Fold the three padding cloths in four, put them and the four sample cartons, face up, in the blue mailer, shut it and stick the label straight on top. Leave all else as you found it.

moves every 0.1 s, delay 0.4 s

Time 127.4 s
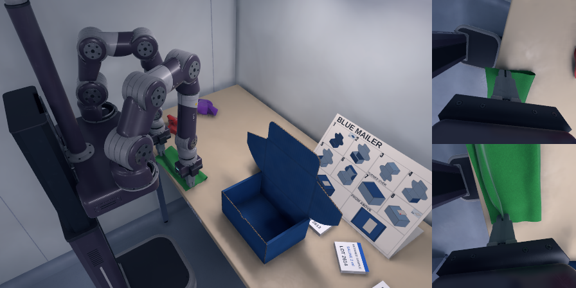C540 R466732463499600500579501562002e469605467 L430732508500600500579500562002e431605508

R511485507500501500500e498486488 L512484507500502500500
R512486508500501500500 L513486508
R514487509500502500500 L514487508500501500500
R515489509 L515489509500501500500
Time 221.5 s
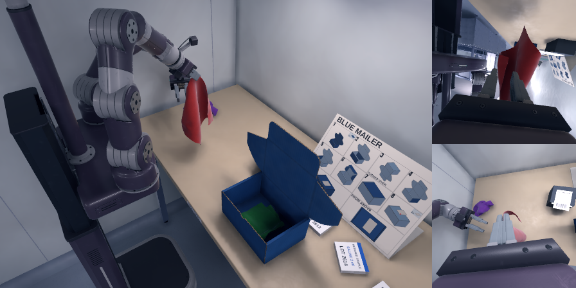C540 R475642517542574552568512428002e438564429 L455685544518531407598500519030e419620555

hold
hold
hold
hold
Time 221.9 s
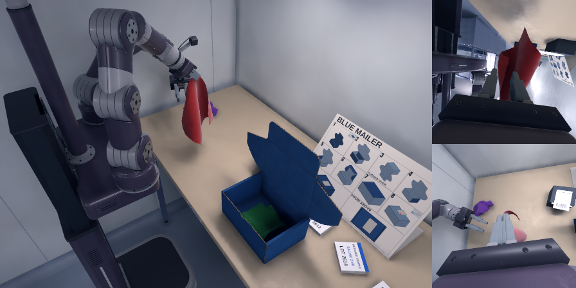C540 R475642517542574552568512428002e438564429 L455685544518531407598500519030e419620555

hold
hold
hold
hold
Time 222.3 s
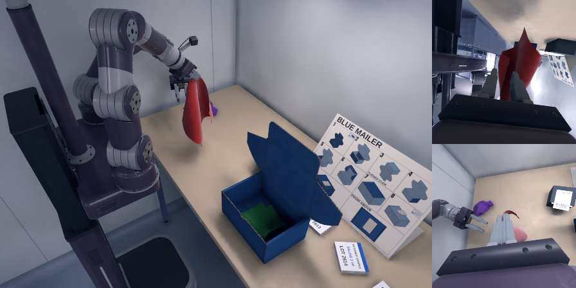C540 R475642517542574552568512428002e438564429 L455685544518531407598500519030e419620555

hold
hold
hold
hold
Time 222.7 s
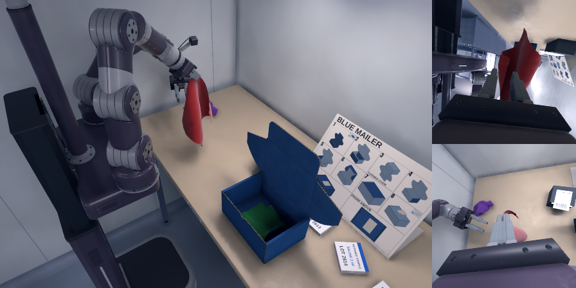C540 R475642517542574552568512428002e438564429 L455685544518531407598500519030e419620555

L503500498500503500500
L506501498500506500500
L510503498500509500500
L513504498500511500500
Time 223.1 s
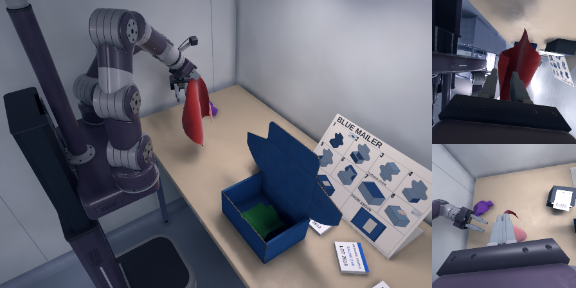C540 R475642517542574552568512428002e438564429 L455685544518531407598500519030e419620555

L514504499500512500500
L513504499500511500500
L511504498500509500500e516517499
L507502497500506500500e513509500
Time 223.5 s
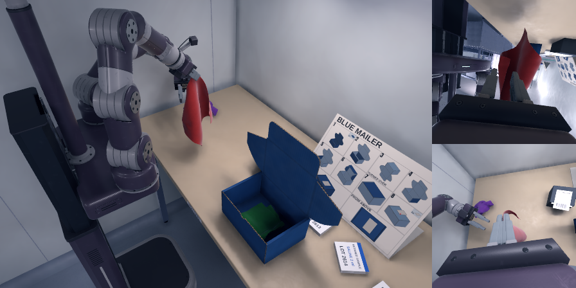C540 R475642517542574552568512428002e438564429 L458686544508531405600500508030e423624555

L503501497500503500500e507504499
Re500502500 Le503501500
hold
hold
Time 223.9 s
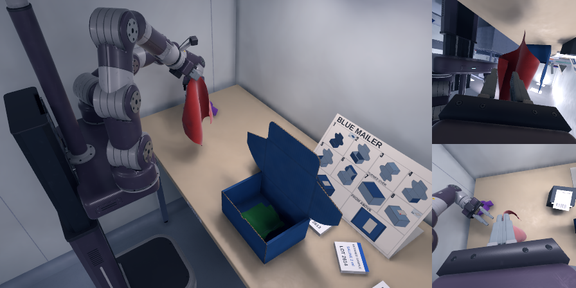C540 R475642517542574552568512428002e438563429 L464688544492531405600500492030e431634554

hold
hold
hold
L499500492500501500508
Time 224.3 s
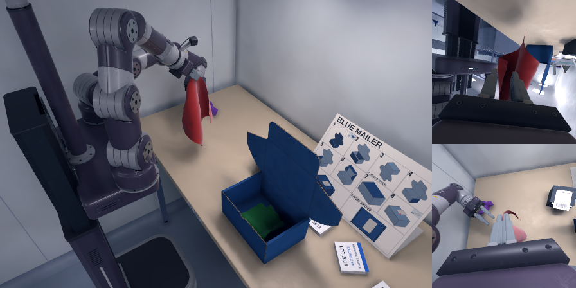C540 R475642517542574552568512428002e438563429 L464688544491531405600500491030e433634554

L499501484
L498501477499502500500
L497502471499503500500
L498503469499503500500
L498503470499503500500
L498503475499502500500
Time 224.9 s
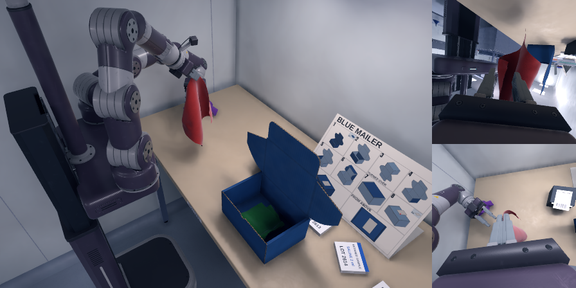C540 R475642517542574552568512428002e438563429 L464689541490531405599500490038e433632553

L498502482499502500500
L499500490
hold
hold
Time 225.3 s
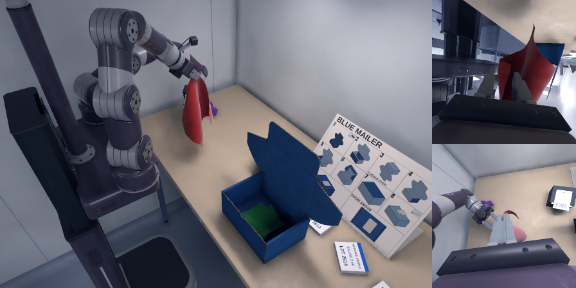C540 R475642517542574552568512428002e438563429 L463690530487529405599500486038e437627548

hold
hold
L499501494
L498503487
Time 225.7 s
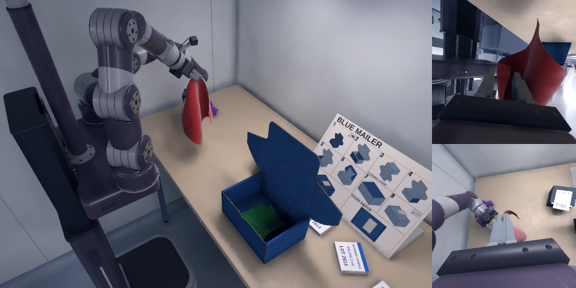C540 R475642517542574552568512428002e438563429 L462691523484527405599500484038e438626546

L498504481
L498505477
L499504480501500500500
L499503485
L499501493
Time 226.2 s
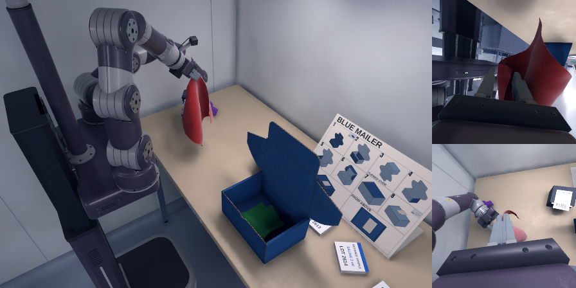C540 R475642517542574552568512428002e438563429 L462692521484527405599500484038e438625545

hold
L499499499
hold
L500499499500500500462
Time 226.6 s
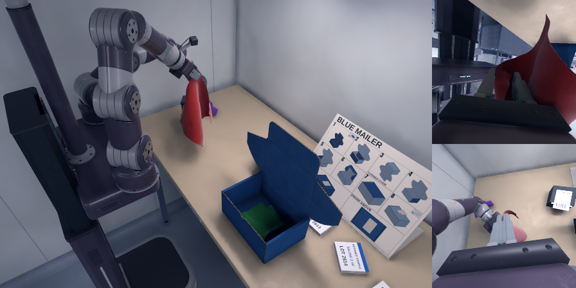C540 R475642517542574552568512428002e438563429 L461694513484528405599500484038e440623542

hold
hold
hold
hold
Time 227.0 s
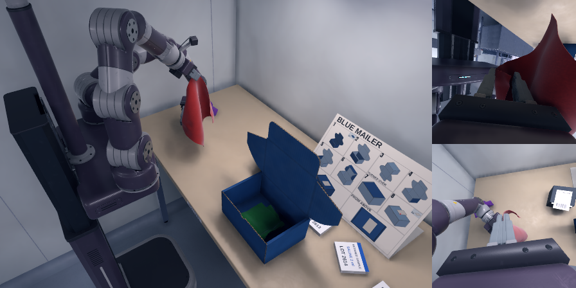C540 R475642517542574552568512428002e438563429 L461694513484528405599500484038e440623542

hold
hold
hold
hold
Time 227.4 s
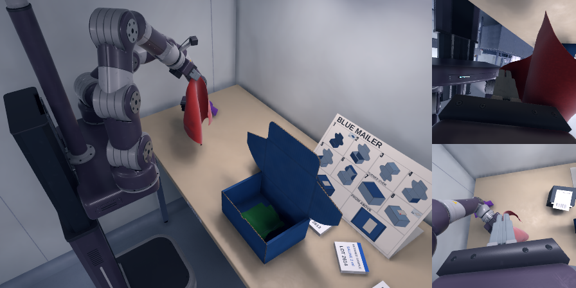C540 R475642517542574552568512428002e438563429 L461694513484528405599500484002e440623542

hold
hold
hold
hold
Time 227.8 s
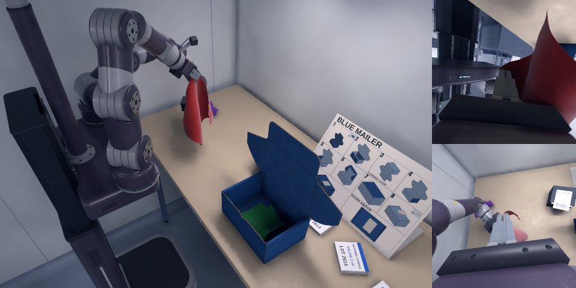C540 R475642517542574552568512428002e438563429 L461694513484528405599500484002e440623542

hold
hold
hold
hold
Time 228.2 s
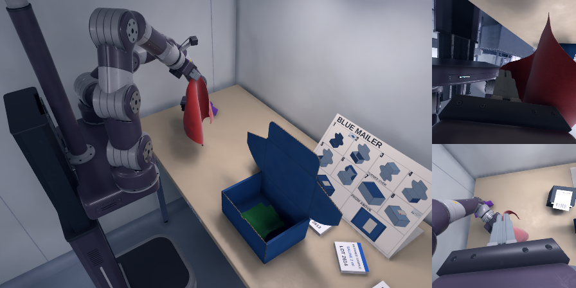C540 R475642517542574552568512428002e438563429 L461694513484528405599500484002e440623542

hold
hold
hold
hold
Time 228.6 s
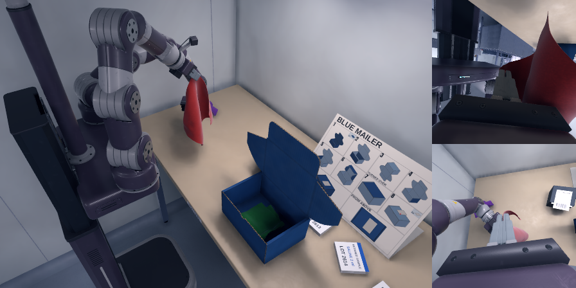C540 R475642517542574552568512428002e438563429 L461694513484528405599500484002e440623542

hold
hold
hold
hold
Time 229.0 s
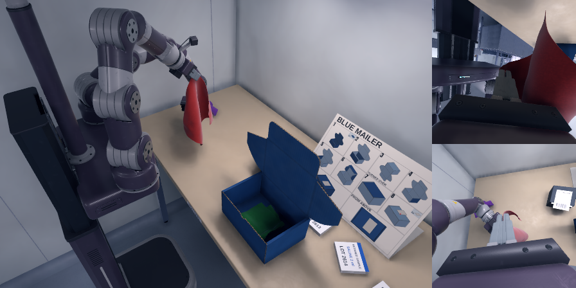C540 R475642517542574552568512428002e438563429 L461694513484528405599500484002e440623542

hold
hold
hold
hold
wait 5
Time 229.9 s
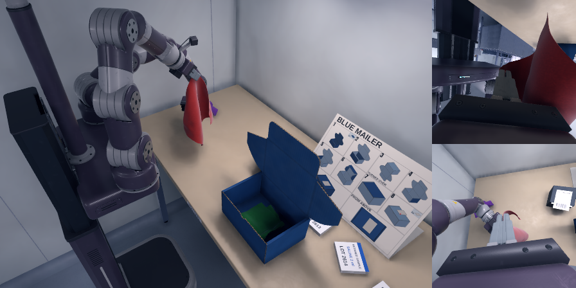C540 R475642517542574552568512428002e438563429 L461694513484528405599500484002e440623542

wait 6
R500499498500502501500 L498497501501497499500
R501499497501504503500 L496495504503493499500
R501500496502505505500 L495493508504490499500
R501500495503507507500 L494491511505488498500
R502500495503508507500 L494490512505486498500
R502500494502508507500 L495489512505486499500
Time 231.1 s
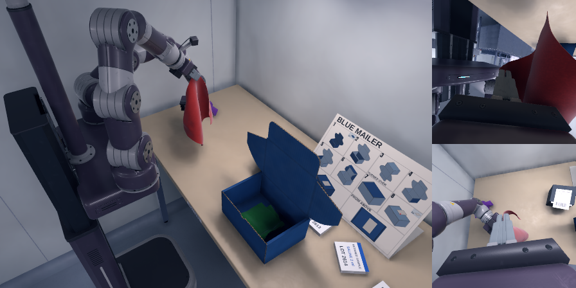C540 R475642517542575551566513426002e438563429 L461694513488529405599499487002e439622542

R502500494502508507500 L496490512505486499500
R502501495502508507500 L496490511505486498500
R502501495503508508500 L496490510506487498500
R503500495503508508500 L497490510506487498500
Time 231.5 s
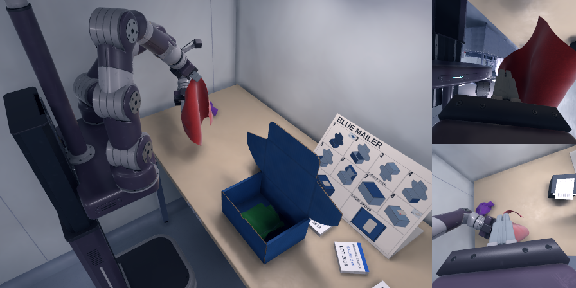C540 R476642515540577550556523421002e438563428 L459690519508536407600497507002e431613545

R503500494502508507500 L497490509505486498500
R502501494502508507500 L498491508505486498500
R502501494503508507500 L498491507507488498500
R503501495503508507500 L499491507508489498500
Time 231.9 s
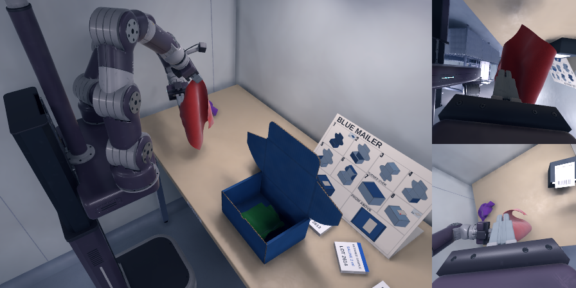C540 R477643514537579549543532416002e439563428 L457686524528542414596493527002e422603546

R503501494502509506500 L499491507510489498500
R503502494501509506500 L499491507511490498500
R503502494501508506500 L500491507511491498500
R503503495502509506500 L501492508511491498500
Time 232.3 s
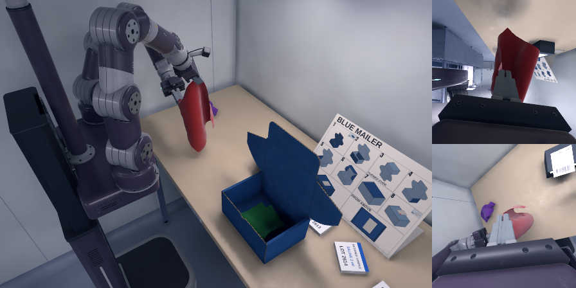C540 R478644512534581548529540413002e439563427 L456682528546548425588486545002e414595544

R503504495502509506500 L501492508512491498500
R503504494502508506500 L501491508512491497500
R503504494502508506500 L502490508512490497500
R503504494502509506500 L502491507512490497500
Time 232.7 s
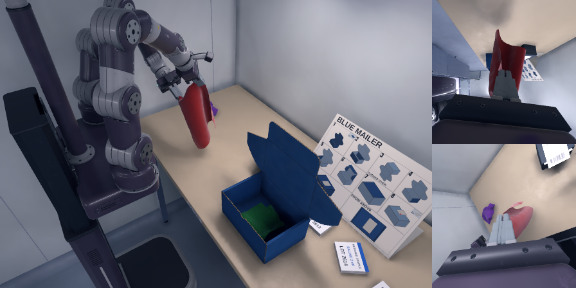C540 R480645510532583545513544411002e440563427 L457679532558557442580475555002e408586538

R503504494501509506500 L503492507512491498500
R503504495501509507500 L503492507511491498500
R503504495502509506500 L503492506511490497500
R503504495502509506500 L502492505512491498500
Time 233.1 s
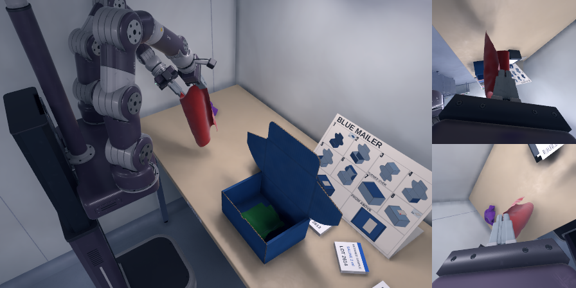C540 R481647508530585544497547412002e441563428 L458675536568563463569461560002e403579530

R503504495501509506500 L502492505513493501500
R503505496500509505500 L502493505513494503500
R504505496500509505500 L502494504513494505500e496492478
R504506496500510505500 L502494504513494505500e497492480
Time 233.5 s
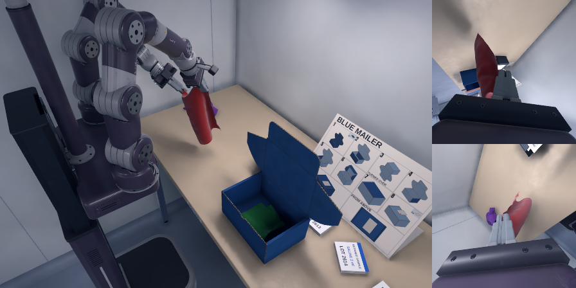C540 R482649506528586542480548415002e442563429 L459672539575564484558447562002e399575521

R503506496500510504500 L502494505514494505500e497494481
R503506496501510504500 L502494505514494504500e496496482
R503505496501510505500 L502494505513494504500e495498483
R503505496500509505500e501502501 L501493504513494505500e493501483
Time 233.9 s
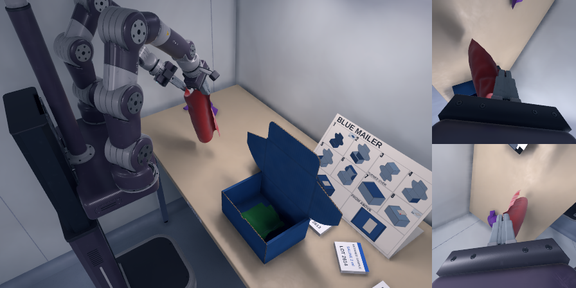C540 R484652505526588539464546419002e443563430 L460669542572569504556438556002e397571512

R503506496500509505500e502501502 L501493504514494505500e493502484
R502506496500510505500e504500506 L500494503512495505500e496500489
R501506496499510504500e503500506 L497495502506496507500e500496495
R501506496498510504500e503501506 L497496500500498510500e502492499
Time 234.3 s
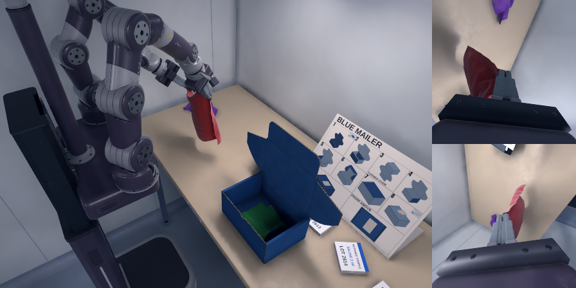C540 R486655503525590536449544426002e444564432 L461667544567570525555431547002e395569504

R500506495498510505500e503503505 L497497498495499511500e504491502
R500506494498510504500e501503502 L497497498492500511500e507489505
R499505493497510504500e502504503 L497497497491500512500e508490507
R498504494497509504500e502502504 L496498497491500512500
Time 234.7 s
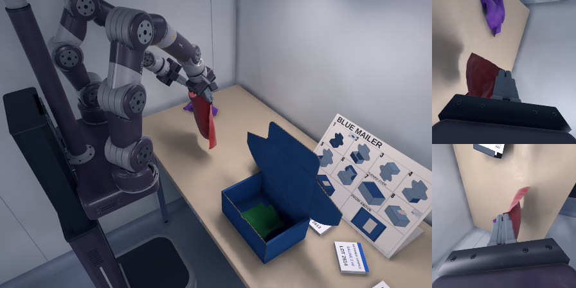C540 R486658502524592532436539434002e446565434 L461665545558572538559431542002e393569499

R497503494496507503500e502502505 L495498497492500513500
R497502494495504503500e502501506 L494497496492501513500e504501503
R497502494494503503500e502501503 L492496495491502512500e506500505
R497502494494503502500e502502506 L492497494491502512500e504499504
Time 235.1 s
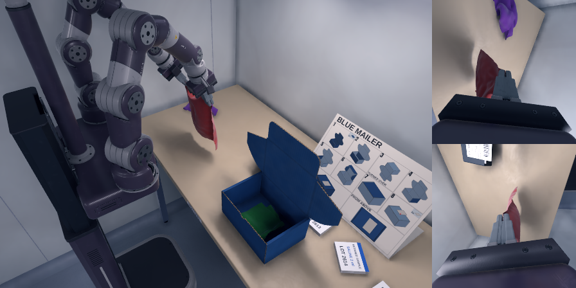C540 R486660500522595525424532444002e447566436 L460664544543585529570448549002e395565501

R497501495495502501500e501501504 L493498494493501510500e507500505
R497500496496501501500e501500503 L494498496496501507500e504500503
R498499497e501500502 L497498497498501503500e503500502
hold
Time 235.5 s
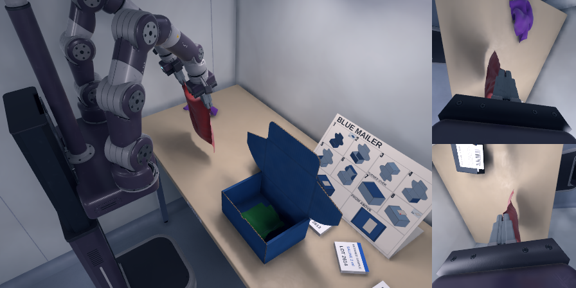C540 R485662497519597516419524447002e448567438 L457663543526595517579469553002e398564502

hold
L499499499500500500500
hold
hold
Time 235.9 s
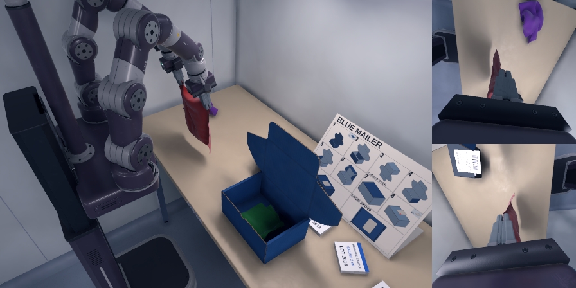C540 R485662496518598511418521447002e448567439 L455662542518598511582479553002e400564504

hold
hold
hold
hold
